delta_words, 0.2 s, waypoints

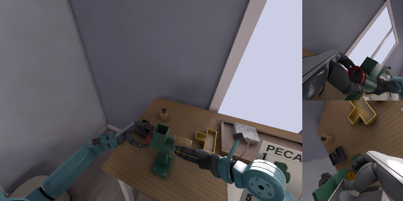R 104 394 243, -91 0 42, 16 92 35, 26, tips 14 24 124, 21 66 125, 4 64 125. L -8 390 294, 91 1 -42, -41 27 -87, 53, tips 13 -12 124, 22 -80 126, 4 -80 125. Base. Head 27 36. Camera 542, 0 58 81, 100 0 0

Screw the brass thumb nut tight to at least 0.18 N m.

R down 1 tipaway 6 tipright 3 open 4t500499500i500502500m500502500 L right 2 down 1 tipnear 16 tipleft 7 close 15t501478497i499512498m501509499 B500500500
